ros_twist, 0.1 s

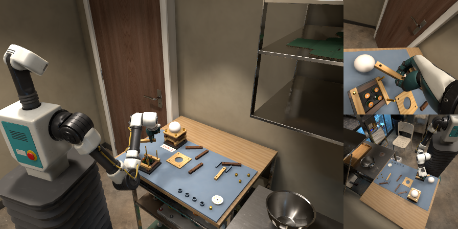R 453 -262 149, 1 1 -100, 92 38 2, 12, tips 15 33 124, 24 60 125, 7 60 125, -10 43 55, -22 42 51. Base. Camera -629 -852 983, 81 34 -48, 36 -93 -5

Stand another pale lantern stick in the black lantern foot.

twist: {linear: {x: -0.048, y: 0.030, z: 0.024}, angular: {x: -0.04, y: 0.04, z: 1.03}}
gripper: {position: 0.000}
thumb: {thumb_x: 0.000, thumb_y: 0.000, thumb_z: 0.000}
index: {index_x: 0.000, index_y: 0.000, index_z: 0.000}
middle: {middle_x: 0.000, middle_y: 0.000, middle_z: 0.000}
ring: {ring_x: 0.000, ring_y: 0.000, ring_z: 0.000}
little: {little_x: 0.000, little_y: 0.000, little_z: 0.000}
cmd_vel: {linear: {x: 0.000, y: 0.000}, angular: {z: 0.00}}
